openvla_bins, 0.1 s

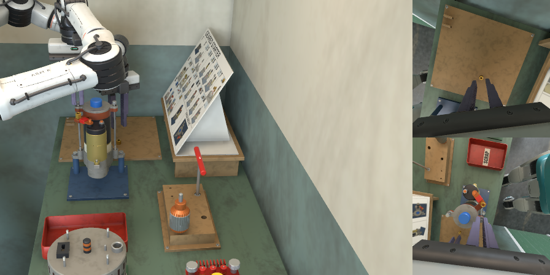R -350 -104 1416, -6 88 47, -98 3 -20, 9. L -284 -46 1685, -7 88 47, 82 -21 52, 26. Base. Camera 846, 7 -88 -47

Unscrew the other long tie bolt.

128 128 128 128 128 128 37 128 128 128 128 128 128 52 128 128 128
